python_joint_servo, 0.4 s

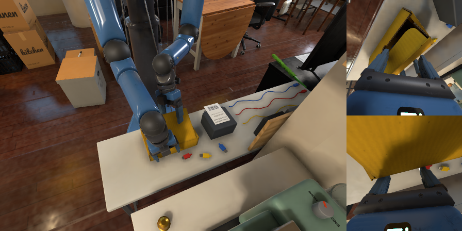R joints -6 26 60 11 -85 5, 582 -121 52, 1 20 -98, 0 98 20, 80. L joints -43 7 95 -16 -84 -18, 464 -55 114, 41 0 -91, 79 50 36, 80. Torso joints 778. Base. Camera 884 -230 683, -58 25 -77, 38 93 2
right.servo_j([-0.101, 0.446, 1.053, 0.196, -1.475, 0.084])
right.gripper.move(0.080)
left.servo_j([-0.747, 0.118, 1.666, -0.287, -1.467, -0.316])
left.gripper.move(0.080)
torso.move(0.778)
base.move(0.000, 0.000, 0.000)

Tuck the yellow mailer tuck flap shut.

right.servo_j([-0.100, 0.447, 1.046, 0.195, -1.476, 0.079])
left.servo_j([-0.710, 0.163, 1.572, -0.200, -1.500, -0.341])
